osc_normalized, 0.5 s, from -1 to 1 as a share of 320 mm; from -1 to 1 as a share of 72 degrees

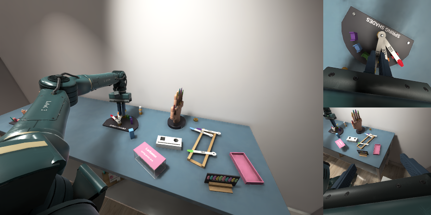R 285 -283 355, 60 57 -56, 74 -66 12, 110. L 445 572 53, -19 -11 -98, -50 87 0, 10. Base. Head 35 31. Camera 103 52 440, 70 49 -51, 57 -82 0

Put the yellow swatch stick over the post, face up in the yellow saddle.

[0.000, 0.000, 0.000, 0.000, 0.000, 0.000, -1.00, 0.000, 0.000, -0.017, 0.000, 0.000, 0.000, 1.00, 0.000, 0.000, 0.000, 0.000, 0.000]
